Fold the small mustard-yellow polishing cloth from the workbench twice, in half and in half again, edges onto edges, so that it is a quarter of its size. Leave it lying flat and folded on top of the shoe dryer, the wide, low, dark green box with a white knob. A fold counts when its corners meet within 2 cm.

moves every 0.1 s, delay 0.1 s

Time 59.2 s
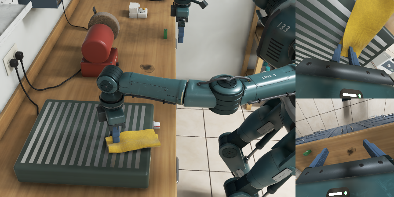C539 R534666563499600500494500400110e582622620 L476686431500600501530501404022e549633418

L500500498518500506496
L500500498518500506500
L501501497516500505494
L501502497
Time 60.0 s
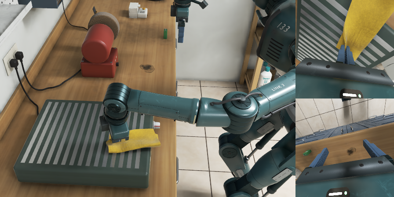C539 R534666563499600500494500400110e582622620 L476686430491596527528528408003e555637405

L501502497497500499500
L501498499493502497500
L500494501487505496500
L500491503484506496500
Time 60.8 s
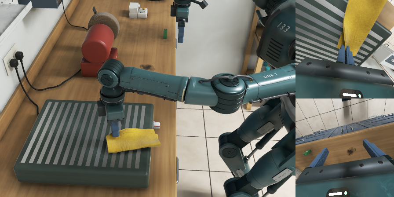C539 R534666563499600500494500400110e582622620 L476682431501600495518495402003e550631417

L499503507484507498500
L499506507484507498500
L499506507485506498500
L500504504490504499500
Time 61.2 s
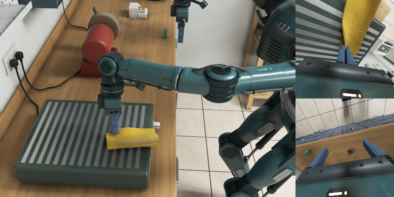C539 R534666563499600500494500400110e582622620 L476683434502595469507469405003e546630429

hold
hold
hold
L500500501
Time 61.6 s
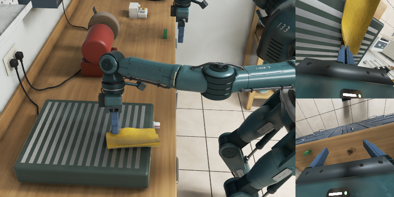C539 R534666563499600500494500400110e582622620 L476683435502594466505465406003e546630429

hold
hold
L500500501
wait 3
L500501498
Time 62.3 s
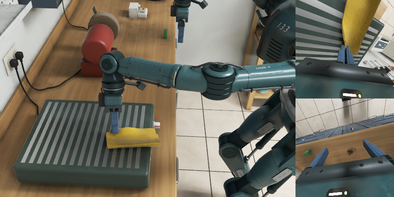C539 R534666563499600500494500400110e582622620 L476683435502594466505466406003e546630429

L501501497500500500517
hold
L500500499
hold
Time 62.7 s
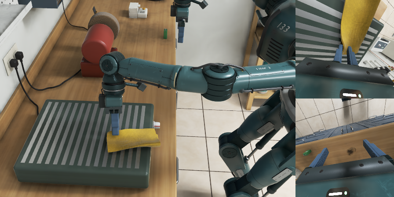C539 R534666563499600500494500400110e582622620 L476684434502594466505466406020e546630428

hold
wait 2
L500492503
L501485505501499500534
L503483505503495504500
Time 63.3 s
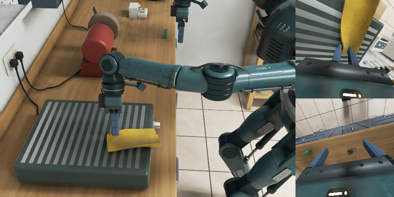C539 R534666563499600500494500400110e582622620 L476683434502594466505466406020e546630429

L506486502506490507500
L508488498508488509500
L508490498509487510500
L509490499509487510500
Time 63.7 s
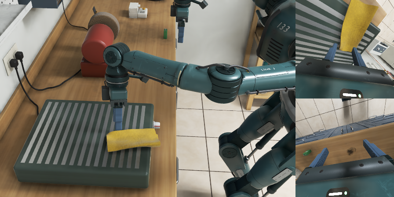C539 R534666563499600500494500400110e582622620 L478676435497596473519474405052e549627420

L509491499509487509500
L510495498509487509500
L511499498509487510500
L511500498508487510500e517501473
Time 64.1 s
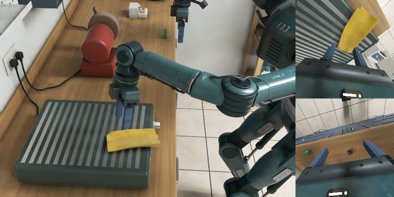C539 R534666563499600500494500400110e582622620 L482673435487598484541491409054e554627407

L512500498509487509500
L512500498509487509500
L511500498509487509500
L511500498509487509500
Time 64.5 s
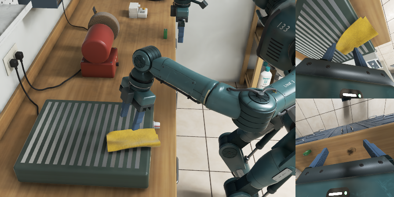C539 R534666563499600500494500400110e582622620 L487673434475597493558509419054e562628396

L512500498508487509500
L512500498508487510500
L511501498509487510500
L511500498509487509500
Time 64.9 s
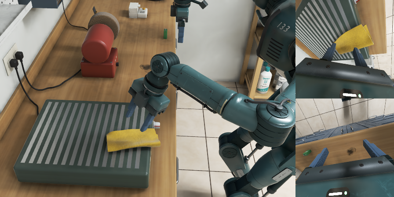C539 R534666563499600500494500400110e582622620 L492673433462592498570527434054e571630387

L511500498509487509500
L512500499509488510500
L512500498508488510500
L512502498508487509500
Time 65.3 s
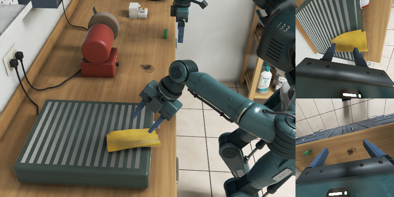C539 R534666563499600500494500400110e582622620 L497673433449586502575546453054e580632380

L512503498509487509500
L513504497509487509500
L513504497509487510500
L513505498508487510500
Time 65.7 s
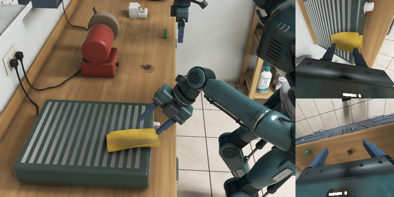C539 R534666563499600500494500400110e582622620 L503674431437578501575561474054e588634376

L514506498508487509500
L514506498509487509500
L513505498509488509500
L508503499505492506500
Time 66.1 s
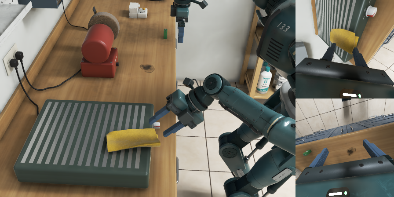C539 R534666563499600500494500400110e582622620 L509676430426567496567574499054e596636372

hold
hold
hold
L496508500500500500510
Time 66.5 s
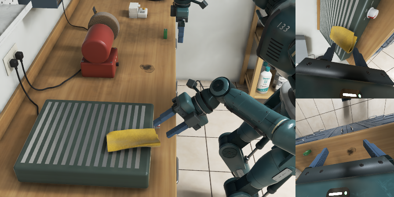C539 R534666563499600500494500400110e582622620 L511677430423564494564577505054e596637372

L493516501
L494524501
L497526500
L496521500
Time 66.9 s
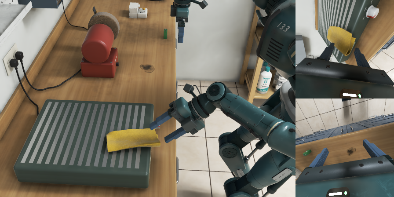C539 R534666563499600500494500400110e582622620 L508684430423564494564577505064e594639373

L493512499
L489505499
L487501499
L486499499
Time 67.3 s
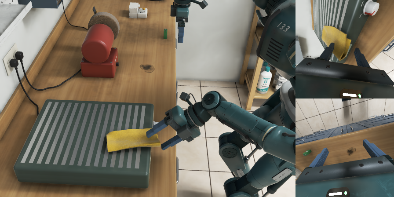C539 R534666563499600500494500400110e582622620 L506689430423564494564577505064e592641374

L488498499e492496503
L493495499e496495501
L497490500
L500488499
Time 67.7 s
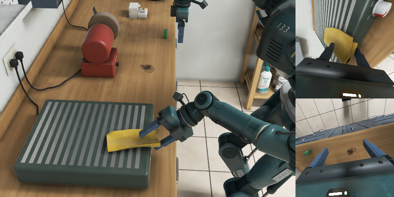C539 R534666563499600500494500400110e582622620 L501688430423564494564577505064e589640375

L501488500
L500488500
L500488500500500500484
L502493500
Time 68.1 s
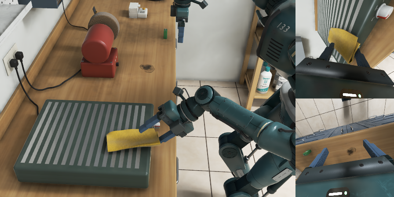C539 R534666563499600500494500400110e582622620 L501682430423564494564577505064e590638375

L504499500500500500474
L505503500
L505505500500500500479
L505506501
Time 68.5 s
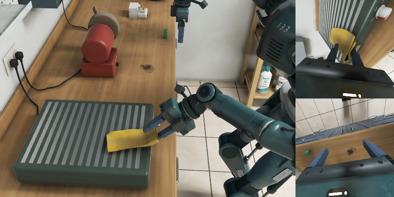C539 R534666563499600500494500400110e582622620 L502682430423564494564577505031e591638375

L505506501500500500473
L504505500
L503503500
hold
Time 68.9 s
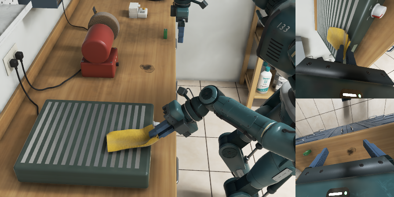C539 R534666563499600500494500400110e582622620 L504684430423564494564577505006e592639374

L500501500
hold
hold
hold
L498497500501500492500
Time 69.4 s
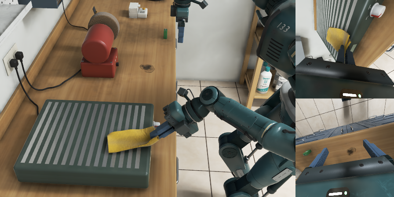C539 R534666563499600500494500400110e582622620 L504685430423564494564577505005e592639374

L496494499501500485500
L495492500501500482500
L496493500501500482500
L496493500502500481500
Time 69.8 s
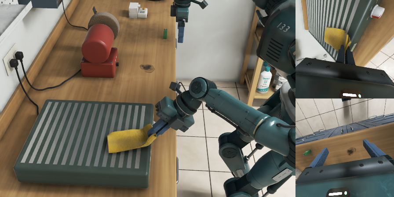C539 R534666563499600500494500400110e582622620 L503682430438578495578562506005e587637376

L495493499502500481500
L495493500501500481500
L496493500501500482500
L496493500501500482500
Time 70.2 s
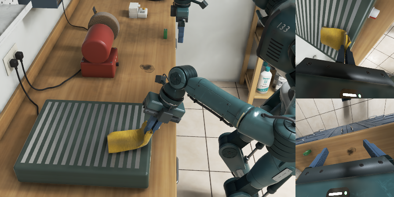C539 R534666563499600500494500400110e582622620 L501679430465594497593535507005e576634383

L494493499501500482500
L491496499501500481500
Re500501500 L488498499501499481500e473492526
L485499499501499482500
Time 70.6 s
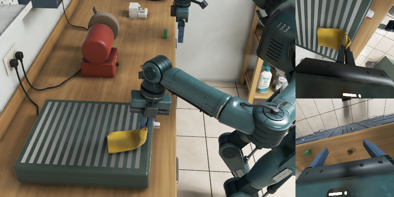C539 R534666563499600500494500400110e582622620 L498677429489599499599511507005e568632389

L483498499501500483500
L484500499501500483500
L485500498501500484500
L490500498501500489500
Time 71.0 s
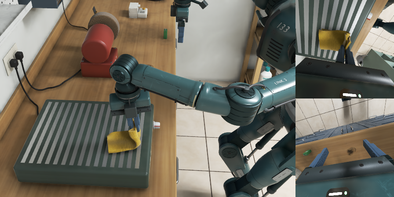C539 R534666563499600500494500400110e582622620 L491676429515599501599485507005e556629405

hold
hold
hold
hold
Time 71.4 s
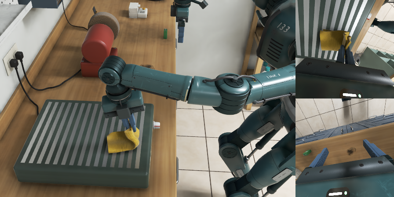C539 R534666563499600500494500400110e582622620 L489676429521598502598479507005e551629414

hold
hold
L500500499
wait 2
L489502499500500503500
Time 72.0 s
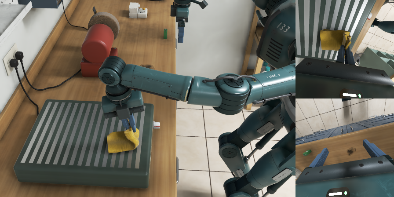C539 R534666563499600500494500400110e582622620 L489676429521598502598479507005e551629414

L479505498499500506500
L475507499499500508500
L475507499499500508500
L477508498499500508500
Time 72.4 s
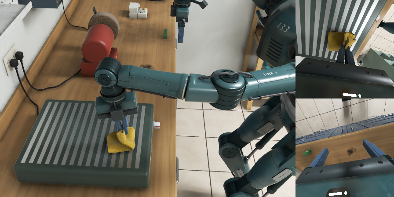C539 R534666563499600500494500400110e582622620 L482678428513599501599487507005e549629419

L480509499499500507500
L484511498500500505500
L489511499500500504500
L493508500
